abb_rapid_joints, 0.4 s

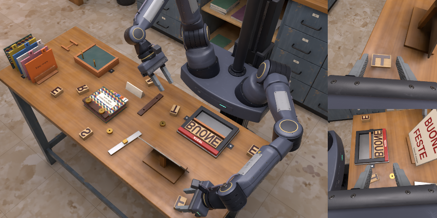R joints -32 15 -32 102 33 69 77, 421 -88 217, 0 68 -73, 100 0 0, 46. L joints 31 73 64 39 142 -76 -76, 691 222 53, 18 -65 -74, -96 -26 0, 61. Torso joints 495. Base. Camera 1108 479 1143, -49 -41 -77, -64 76 0
T_ROB_R: MoveAbsJ [-31.5,15.0,-31.7,101.9,33.1,68.5,77.1], vmax, fine, tool0;
T_ROB_R: g_MoveTo 45.5;
T_ROB_L: MoveAbsJ [30.6,72.8,63.7,38.9,141.9,-76.5,-75.8], vmax, fine, tool0;
T_ROB_L: g_MoveTo 60.7;
Set_torso [494.9];
Set_base [0.0,0.0,0.0];

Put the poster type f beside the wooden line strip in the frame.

T_ROB_R: MoveAbsJ [-31.5,15.1,-31.7,101.9,33.1,68.5,77.1], vmax, fine, tool0;
T_ROB_L: MoveAbsJ [30.3,73.6,63.4,39.0,141.5,-75.3,-75.7], vmax, fine, tool0;
Set_base [0.0,0.1,0.0];
